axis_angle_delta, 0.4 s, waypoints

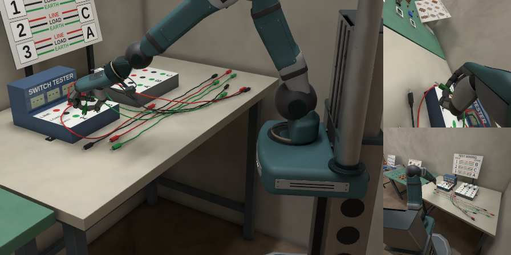R 653 10 109, 31 -17 -94, 93 23 27, 1, tips 18 35 106, 19 56 108, 6 45 63. Base. Camera 203 1272 667, 10 -90 -43, -99 -11 -1

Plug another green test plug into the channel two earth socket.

position: 1.6 -5.8 1.3; rotation: -0.87 -0.32 0.37 25.5; gripper: 0.0; thumb: 0.1 0.6 -0.3; index: 0.1 -0.8 -0.5; middle: 0.0 0.0 0.0
base: 0.0 0.0 0.0
